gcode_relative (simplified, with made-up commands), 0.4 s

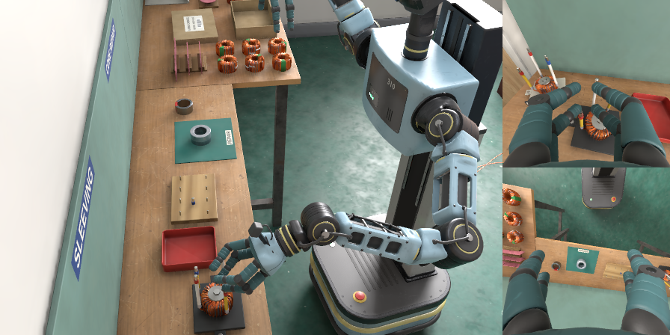R 372 -175 1193, 0 0 -100, 0 100 0, 112, tips 19 -66 131, 19 66 131, -19 66 131, -19 -66 131. L 672 408 953, 91 0 -42, 0 -100 0, 14, tips 19 15 131, 19 -15 131, -19 -15 131, -19 15 131. Base. Camera 792 1031 1817, -21 -71 -67, -96 29 -1

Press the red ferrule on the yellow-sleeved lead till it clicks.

T1 G91 G1 X-0.9 Y-0.9 Z0.2
T2 G91 G1 X0.7 Y-0.4 Z-19.7 A0.0 B0.0 C0.0 S14.1
